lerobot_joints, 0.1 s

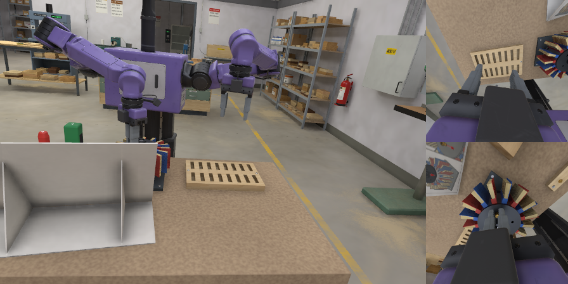R joints 116 5 66 91 -39 -83 136, 438 61 155, 0 0 -100, -59 -81 0, 10. L joints 154 73 42 106 -27 -125 61, 439 392 291, 0 0 -100, -17 -99 0, 63. Torso joints 782. Base. Camera 1295 350 515, -93 -2 -36, -6 99 10
{"right_j1.pos": 116.2, "right_j2.pos": 4.5, "right_j3.pos": 66.1, "right_j4.pos": 91.3, "right_j5.pos": -38.8, "right_j6.pos": -83.1, "right_j7.pos": 136.2, "right_grip.pos": 10, "left_j1.pos": 154.4, "left_j2.pos": 73.1, "left_j3.pos": 42.2, "left_j4.pos": 106.0, "left_j5.pos": -27.3, "left_j6.pos": -124.5, "left_j7.pos": 61.0, "left_grip.pos": 67, "t1.pos": 781.9, "forward.pos": 0.0, "left.pos": 0.0, "turn_left.pos": 0.0}

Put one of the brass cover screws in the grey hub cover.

{"right_j1.pos": 116.0, "right_j2.pos": 4.4, "right_j3.pos": 65.9, "right_j4.pos": 91.3, "right_j5.pos": -39.2, "right_j6.pos": -82.6, "right_j7.pos": 136.2, "right_grip.pos": 0, "left_j1.pos": 154.4, "left_j2.pos": 73.1, "left_j3.pos": 42.2, "left_j4.pos": 106.0, "left_j5.pos": -27.3, "left_j6.pos": -124.5, "left_j7.pos": 61.0, "left_grip.pos": 67, "t1.pos": 781.9, "forward.pos": -0.1, "left.pos": 0.0, "turn_left.pos": 0.0}
